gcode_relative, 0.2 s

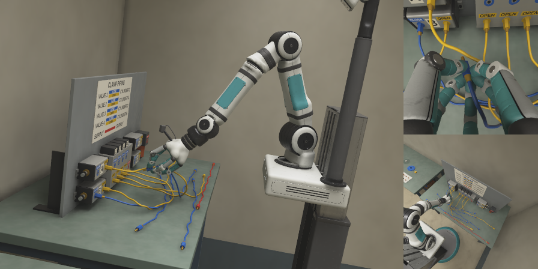R 572 160 132, 68 8 -73, -58 -54 -60, 7, tips 0 -22 144, 10 -4 144, 5 4 143, -3 4 142, -10 -2 144. Base. Camera 285 1620 565, 9 -98 -19, -98 -12 15

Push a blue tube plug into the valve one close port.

G91 G1 X24.8 Y-13.1 Z-4.7 A5.8 B-6.9 C-8.8 S24.4
